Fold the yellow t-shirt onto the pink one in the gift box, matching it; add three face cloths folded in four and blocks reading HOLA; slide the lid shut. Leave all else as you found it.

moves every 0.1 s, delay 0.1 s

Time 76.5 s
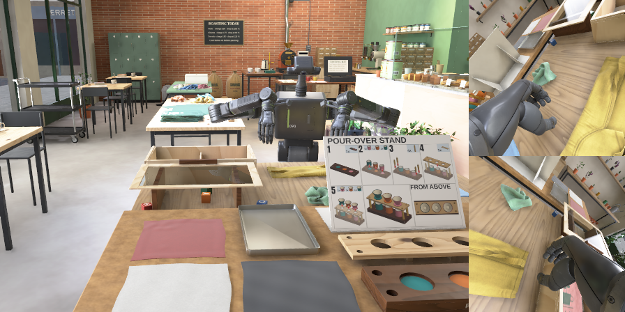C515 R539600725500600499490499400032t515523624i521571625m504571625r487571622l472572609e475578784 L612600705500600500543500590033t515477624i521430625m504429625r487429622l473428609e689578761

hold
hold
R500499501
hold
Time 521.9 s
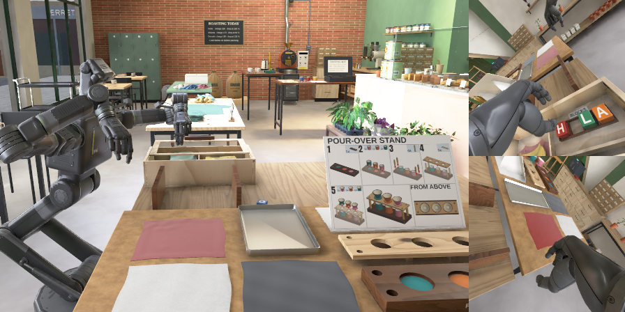C515 R406584575500600500572500431026t516518624i515575625m506544574r490540566l478539560e328565548 L438595686504598480481521596040t515481624i524426625m506426625r490460566l478461560e414582789

L494498533500496500500 B506487481
L495500534500496500500 B506486479
L494499535500495500500 B507485479
L494499535500495500500 B507485477
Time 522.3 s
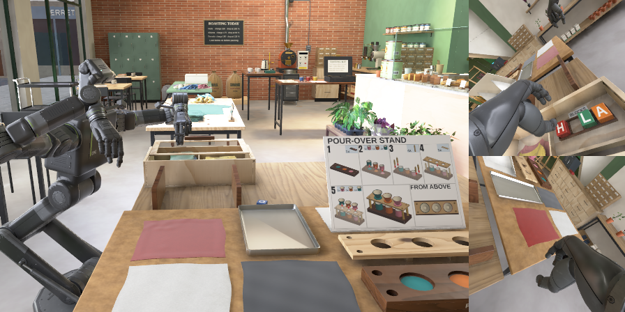C515 R401584565500600500568500427026t516518624i515575625m506544574r490540566l478539560e321565542 L438595686505598479481521596040t515481624i524426625m506426625r490460566l478461560e412582789

L494499537501495500500 B507485477
L493499538501495500500 B507485476
L493499539500495500500 B508484477
L494499539500495501500 B508484476
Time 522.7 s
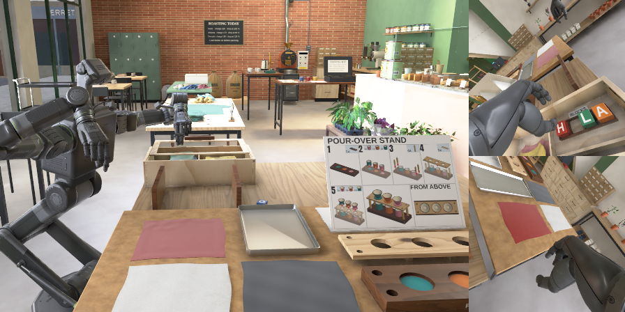C515 R394584552500600500563500422026t516518624i515575625m506544574r490540566l478539560e313565536 L438595687505598480480521596040t515481624i524426625m506426625r490460566l478461560e408581788

L494500539500495501500 B507484476
L494499540500495500500 B507483475
L493499540500495500500 B507483476
L493499539501495500500 B508484475
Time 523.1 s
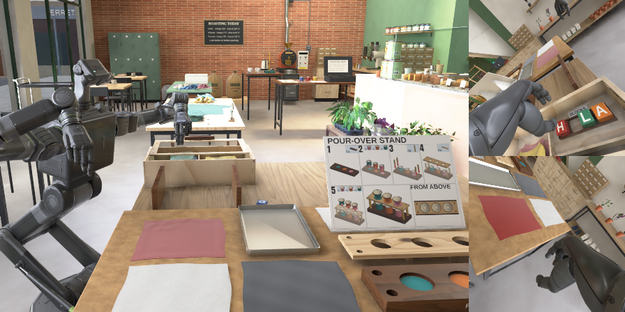C515 R387584542500600500558500418026t516518624i515575625m506544574r490540566l478539560e305565530 L438595687505598479480521596040t515481624i524426625m506426625r490460566l478461560e400579785

L494499537501495500500 B508485476
L495500537500495500500e457494516 B507485476
L495500537500495501500e458497514 B507484477
L494499536500495501500 B507485478
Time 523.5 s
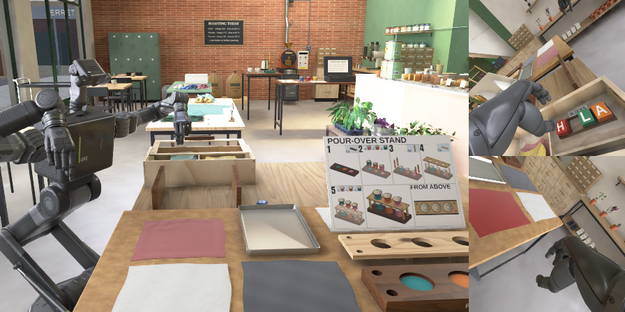C515 R378584531500600500552500415026t516518624i515575625m506544574r490540566l478539560e296566525 L438595687505598479480521596040t515481624i524426625m506426625r490460566l478461560e391576781

L494499534500496500500 B507486479
L496499533500496500500 B506486479
L496500532501496500500 B506487480
L496499530501496500500 B506487481
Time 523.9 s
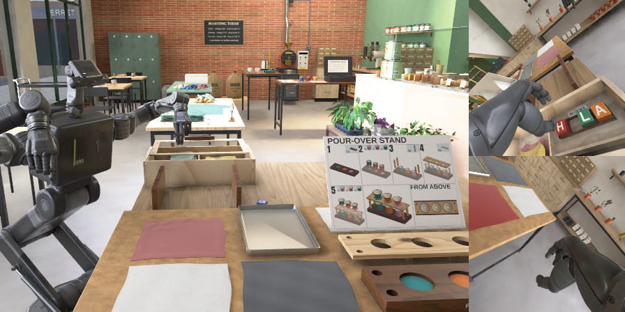C515 R370584521500600500547500412026t516518624i515575625m506544574r490540566l478539560e288566520 L437595688504598479480521596040t515481624i524426625m506426625r490460566l478461560e383575775

L496499527500496500500 B506488483
L497500526500496501500 B505489484
L496500524500497501500 B505490485
L497500522500497500500 B504491486
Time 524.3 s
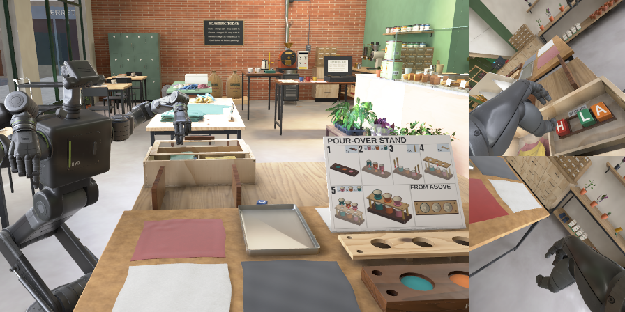C515 R362584513500600500542500409026t516518624i515575625m506544574r490540566l478539560e281566517 L437595688504598480480521596040t515481624i524426625m506426625r490460566l478461560e377576769

L498500519 B504492488
L498500516501498500500 B503493489
L499499514501498500500 B503494491
L499499511 B502495493
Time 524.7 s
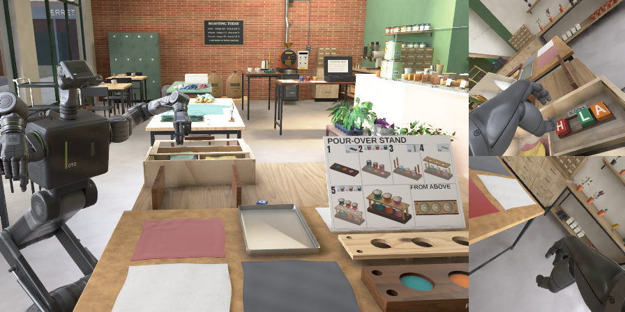C515 R358584509500600500539500408026t516518624i515575625m506544574r490540566l478539560e277566516 L437595688505598480480521596040t515481624i524426625m506426625r490460566l478461560e375576764

L499499509500499500500 B502497494
L499500507 B501498496
B501499498
hold
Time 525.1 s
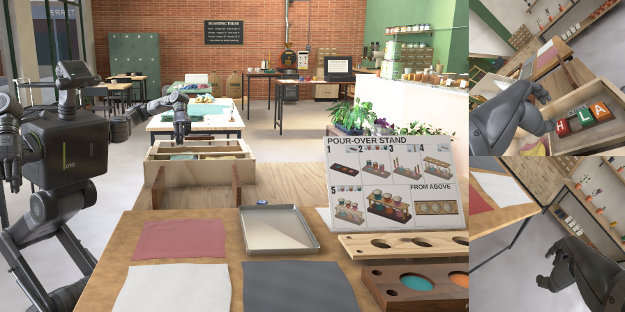C515 R356584508500600500538500407026t516518624i515575625m506544574r490540566l478539560e275566515 L437595688505598480480521596040t515481624i524426625m506426625r490460566l478461560e373577763

hold
L506500493500501500500t500502500i500498500m500498500
L513500486500502499500t500504500i500495500m500495500
L521500478501503498500i500496500
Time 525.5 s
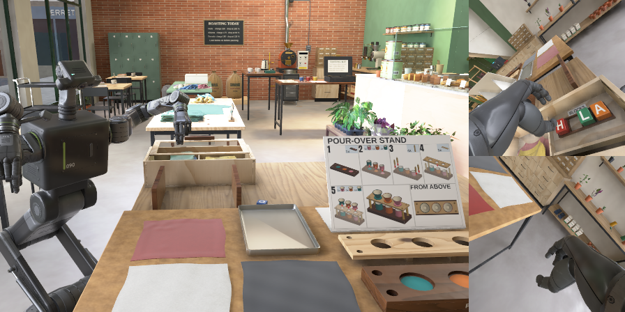C515 R356584508500600500538500407026t516518624i515575625m506544574r490540566l478539560e275566515 L439595686505598480482521596043t515482624i524424625m506425625r490460566l478461560e377576762

L527500472501504497500
L531500467501505497500
L534500465501506497500
L534501464501506496500
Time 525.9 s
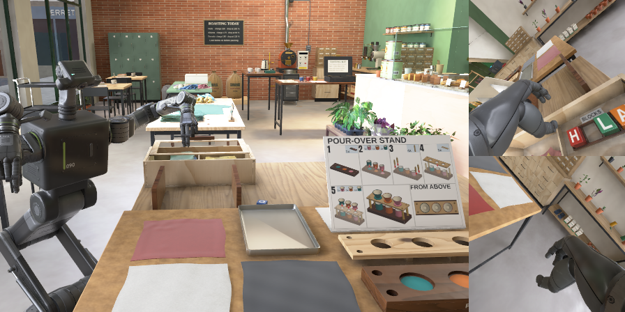C515 R356584508500600500538500407026t516518624i515575625m506544574r490540566l478539560e275566515 L451595674507598481489520597048t515484624i524422625m506421625r490460566l478461560e396575759

L534501464501506495500
L534501465500505495500
L534501466500505496500
L534501466500506496500
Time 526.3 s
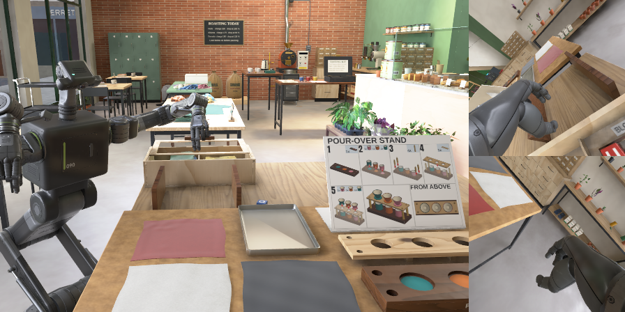C515 R356584507500600500538500407026t516518624i515575625m506544574r490540566l478539560e275566515 L463596662510598481496519598048t515484624i524422625m506421625r490460566l478461560e416578750

L534501466500506495500
L534501465500506495500
L534502465500506495500
L534502466500506494500e531505465
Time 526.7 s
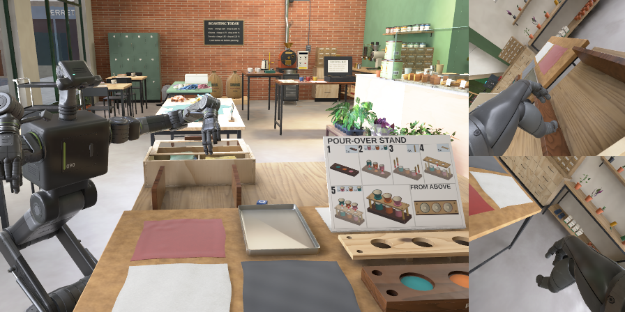C515 R356584507500600500538500407026t516518624i515575625m506544574r490540566l478539560e275566515 L479597647514597480507519598048t515484624i524422625m506421625r490460566l478461560e432582736

L535503467499507493500
L535503467499508493500
L534505467499508493500
L534506467499507493500
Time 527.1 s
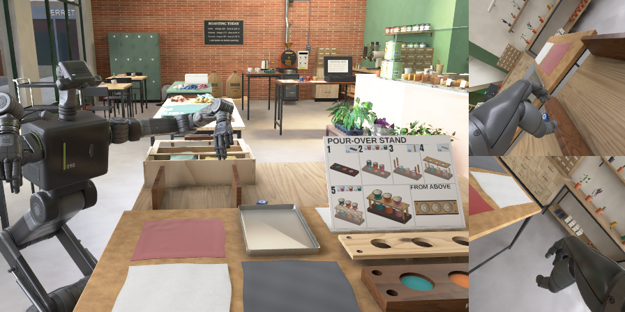C515 R356584507500600500538500407026t516518624i515575625m506544574r490540566l478539560e275566515 L491598635519596478518519597048t515484624i524422625m506421625r490460566l478461560e443584720

L534506468498506494500
L534507469498505495500
L534508470499503496500
L534511470500502497500e512496451
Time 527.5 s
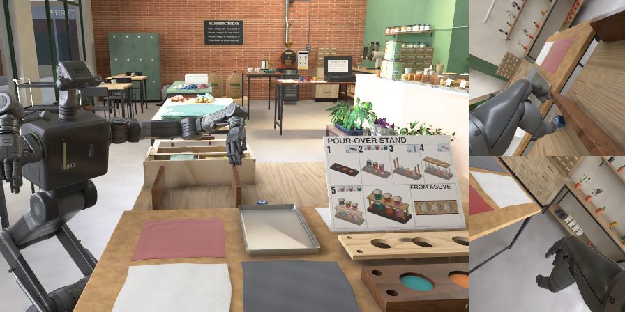C515 R356584507500600500538500407026t516518624i515575625m506544574r490540566l478539560e275566515 L507602621524593474527519594048t515484624i524422625m506421625r490460566l478461560e450585703

L534513470e510493447
L533518472e506494444
L531523475e502495441
L522526482
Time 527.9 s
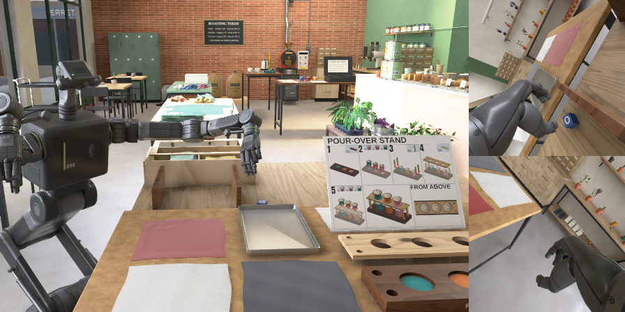C515 R356584507500600500538500407026t516518624i515575625m506544574r490540566l478539560e275566515 L521609610525593474528519594048t515484624i524422625m506421625r490460566l478461560e453583681

L513529490
L506526497
L503521500
L501512501
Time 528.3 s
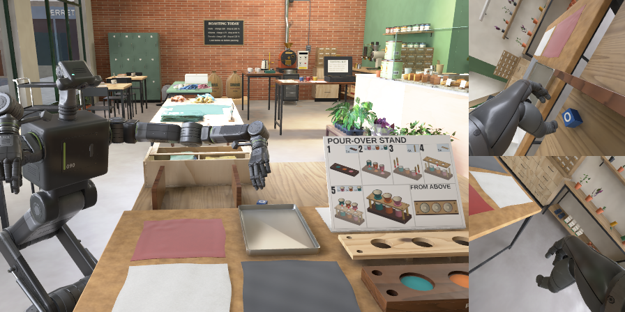C515 R356584507500600500538500407026t516518624i515575625m506544574r490540566l478539560e275566515 L524620607525593474528518594048t515484624i524422625m506421625r490460566l478461560e453585672

L500505501
hold
hold
hold
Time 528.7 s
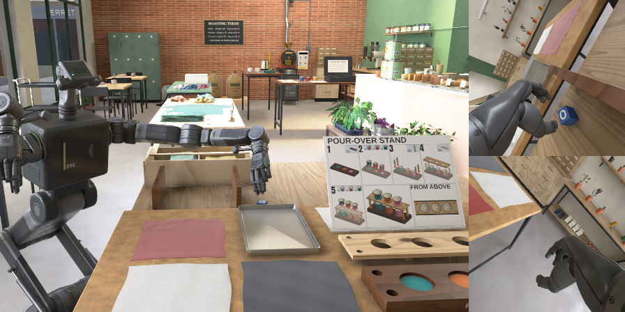C515 R356584507500600500538500407026t516518624i515575625m506544574r490540566l478539560e275566515 L525621607525593474528518594048t515484624i524422625m506421625r490460566l478461560e453585672

hold
hold
L498498500
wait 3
L499502502
L500504502
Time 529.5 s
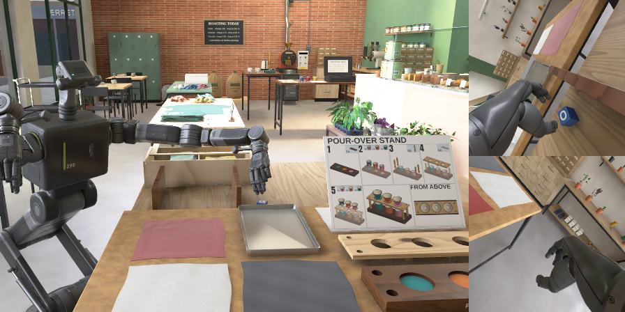C515 R356584507500600500538500407026t516518624i515575625m506544574r490540566l478539560e275566515 L524621606525593474528518594048t515484624i524422625m506421625r490460566l478461560e453586672

L500508502499500500500
L499510502
L499513503
L500513502
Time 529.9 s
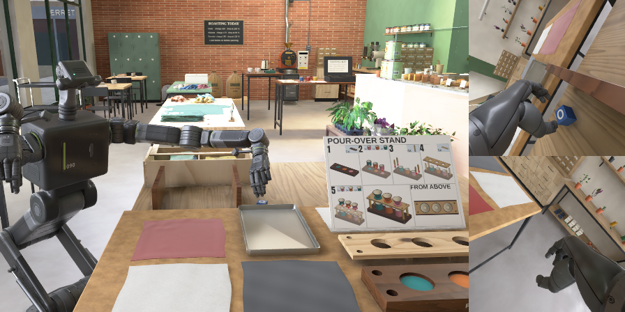C515 R356584507500600500538500407026t516518624i515575625m506544574r490540566l478539560e275566515 L525625607525593474528519594048t515484624i524422625m506421625r490460566l478461560e453588672

L499514501
L499514500
L499512501
L499510501
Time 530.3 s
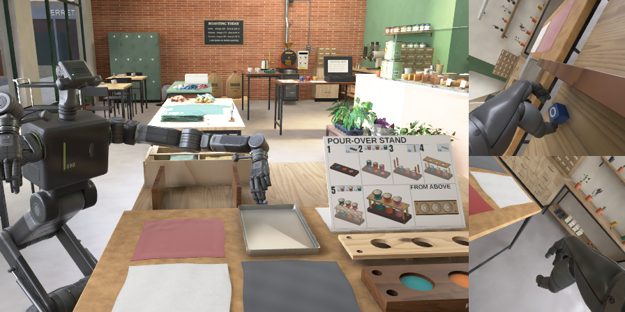C515 R356584507500600500538500407026t516518624i515575625m506544574r490540566l478539560e275566515 L525631607525593473528519594048t515484624i524422625m506421625r490460566l478461560e452591671

L499508501
L499505501
L499502501
hold
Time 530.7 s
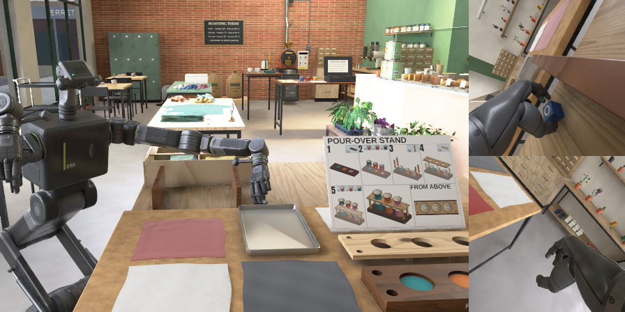C515 R356584507500600500538500407026t516518624i515575625m506544574r490540566l478539560e275566515 L525634607525593473528519594048t515484624i524422625m506421625r490460566l478461560e452592671

hold
Lt500496500i500503500m500503500
Lt500494500i500505500m500505500
Lm500505500
Lt500496500i500505500m500505500
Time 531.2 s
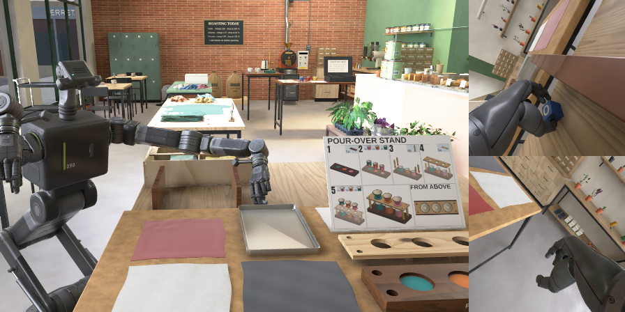C515 R356584507500600500538500407026t516518624i515575625m506544574r490540566l478539560e275566515 L525634607525593474528519594039t515480624i524426625m506426625r490460566l478461560e452592671

Lt500496500i500505500m500505500
Li500505500m500505500
Lt501500500i500505500m500505500
Lt501496499i500502499m500502499
Lt501485497i499505499m500506498r500500498l500500498
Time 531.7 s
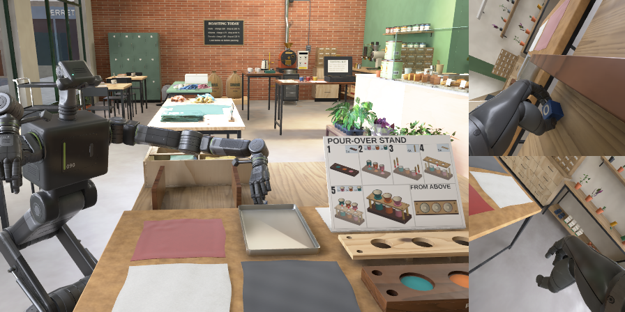C515 R356584507500600500538500407026t516518624i515575625m506544574r490540566l478539560e275566515 L525634607525593473528519594033t515479624i524431626m506430626r490460566l478461560e452592671

Lt502475493i499509497m500509496r500500497l501500497
Lt502474492i499511497m500511496
Lt502475493i499513497m499512496r500500497l501499497
Lr500500497
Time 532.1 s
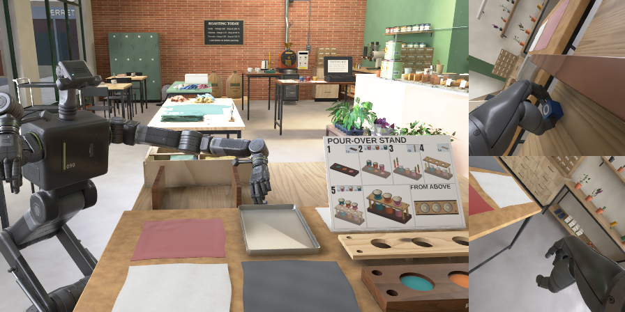C515 R356584507500600500538500407026t516518624i515575625m506544574r490540566l478539560e275566515 L525634607525593474528519594030t515476624i524431625m506431625r490460562l479460556e452592671

Ll501500498
Lm500512496r500500497l500500498
hold
Lr500499497l500500498
hold
L499495501r500499498l500499498
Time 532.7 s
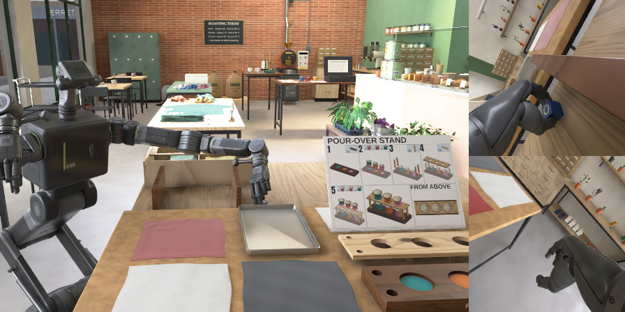C515 R356584507500600500538500407026t516518624i515575625m506544574r490540566l478539560e275566515 L525634607525593474528519594030t515476624i524432625m506431625r491459558l479460553e452592671

L499487501
L499477501
L497469501500500499500r499499499l500499499
L496463502
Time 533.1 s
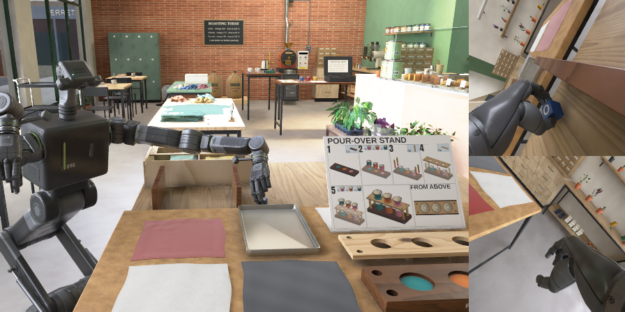C515 R356584507500600500538500407026t516518624i515575625m506544574r490540566l478539560e275566515 L525627607526593474528519594030t515476624i524432625m507431625r490459557l478459551e453589673

L495459504e502482512
L491457507r500499499
L485457512
L480462516
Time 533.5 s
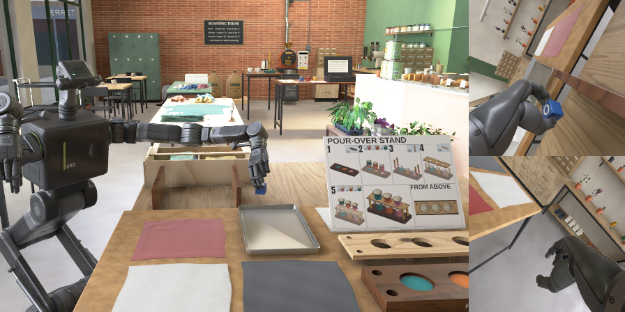C515 R356584507500600500538500407026t516518624i515575625m506544574r490540566l478539560e275566515 L522613609526593474528518594030t515476624i524432625m507431625r490458556l478458551e453584681

L478469520
L476479521
L475487522500499501500
L473491524500498501500e491502542
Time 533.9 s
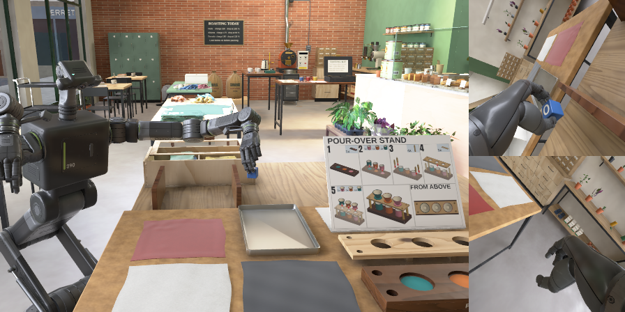C515 R356584507500600500538500407026t516518624i515575625m506544574r490540566l478539560e275566515 L512602617527593474528518594030t515476624i524432625m507431625r490457556l478458551e452584696

L471494527500497501500e488502546
L469494529499496500500e485501547
L468496530499495500500
L467494531499494500500
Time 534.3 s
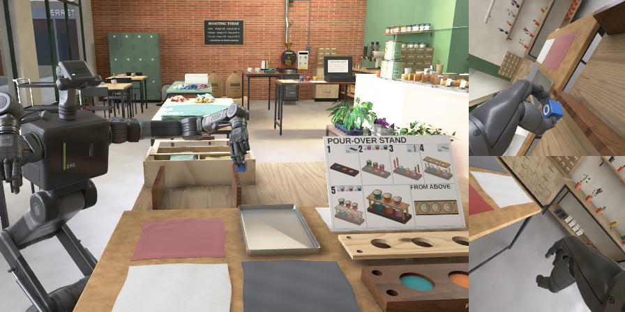C515 R356584507500600500538500407026t516518624i515575625m506544574r490540566l478539560e275566515 L502600626528593475523519595030t515476624i524432625m507431625r490457556l478458551e446584715

L466497531500494501500
L466496532500493501500
L465497532500493501500
L466497532500494500500
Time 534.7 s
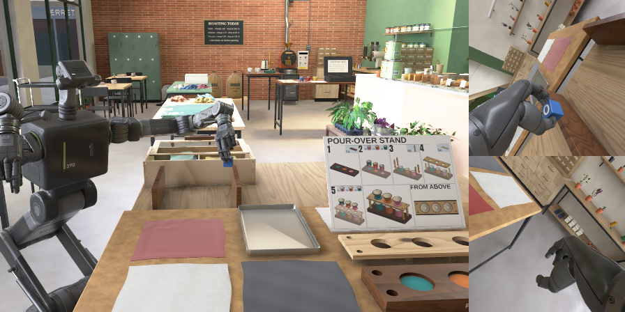C515 R356584507500600500538500407026t516518624i515575625m506544574r490540566l478539560e275566515 L488599640530593478513519597030t515476624i524432625m507431625r490457556l478458551e435583732

L466498531500495500500
L466499530500495501500
L466499529500495501500
L466499530500495501500
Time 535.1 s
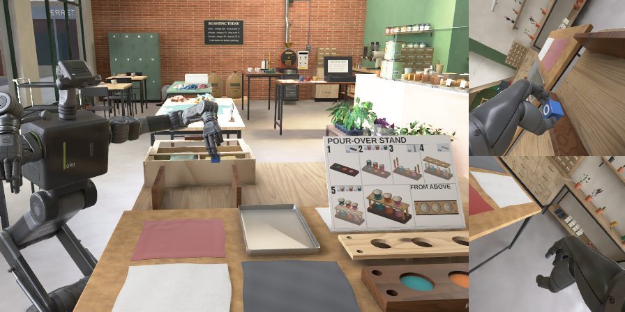C515 R356584507500600500538500407026t516518624i515575625m506544574r490540566l478539560e275566515 L474599652531593480506519598030t515476624i524432625m507431625r490457556l478458551e421579746

L465500530500495500500e455490529
L465501531500495500500
L464501531500495500500
L465501530500495501500
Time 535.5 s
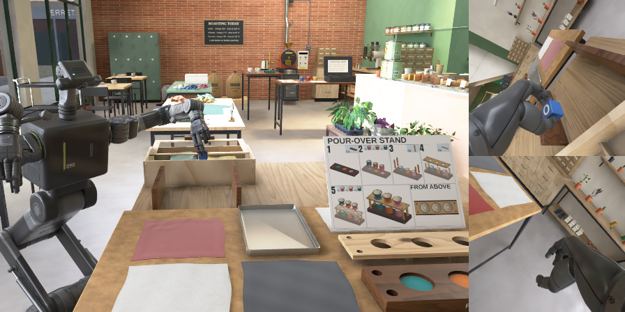C515 R356584507500600500538500407026t516518624i515575625m506544574r490540566l478539560e275566515 L460599664533593482499519598030t515476624i524432625m507431625r490457556l478458551e401575757

L465503529500495501500
L467504528500496501500
L469504528500497500500
L471504526501497500500
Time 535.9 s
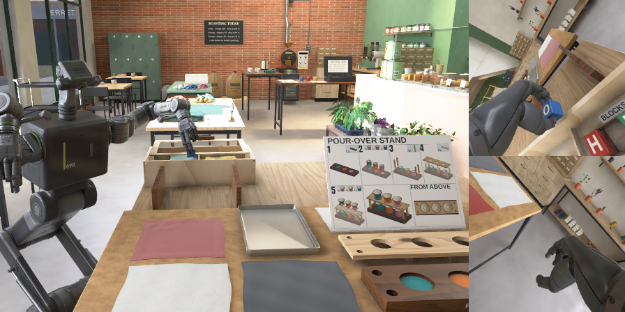C515 R356584508500600500538500407026t516518624i515575625m506544574r490540566l478539560e275566515 L448600674534593484493520598030t515476624i524432625m507431625r490457556l478458551e379573762

L473505524
L476510522500499501500
L479519520
L485526516
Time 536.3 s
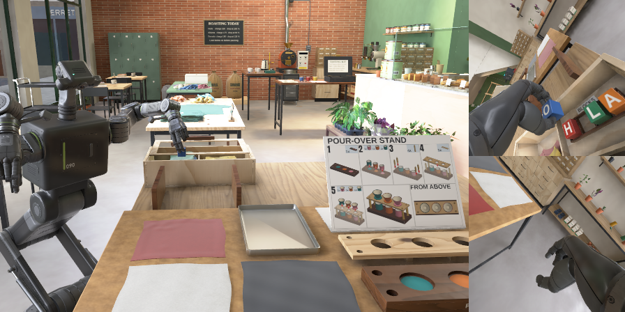C515 R356584508500600500538500407026t516518624i515575625m506544574r490540566l478539560e275566515 L437605685534593484490520598030t515476624i524432625m507431625r490457556l478458551e361577762

L492529509
L498527503
L500523500
L501514499501500500500
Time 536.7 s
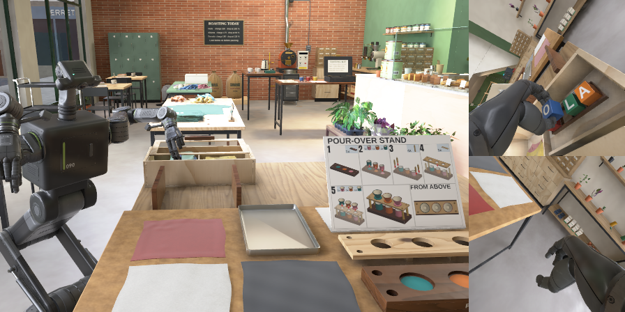C515 R356584508500600500538500407026t516518624i515575625m506544574r490540566l478539560e275566515 L434614687534593484491520598030t515476624i524432625m507431625r490457556l478458551e355580761

L501506500
hold
hold
hold
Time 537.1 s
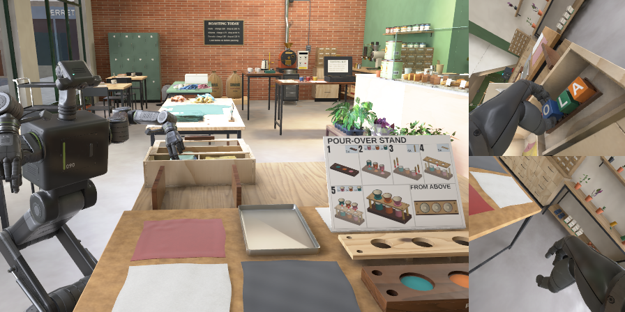C515 R356584508500600500538500407026t516518624i515575625m506544574r490540566l478539560e275566515 L434617687534593485491519598030t515476624i524432625m507431625r490457556l478458551e355580761

hold
hold
L502500498
L503501498
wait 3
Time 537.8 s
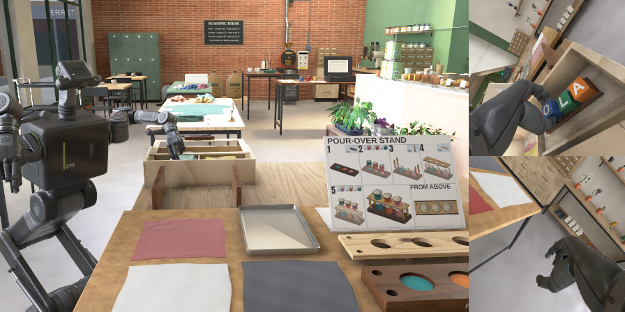C515 R356584508500600500538500407026t516518624i515575625m506544574r490540566l478539560e275566515 L435617687534593485491519598030t515476624i524432625m507431625r490457556l478458551e356580761

hold
L500500500
L500500500500499500500
L500502500
L501503500
L501504499
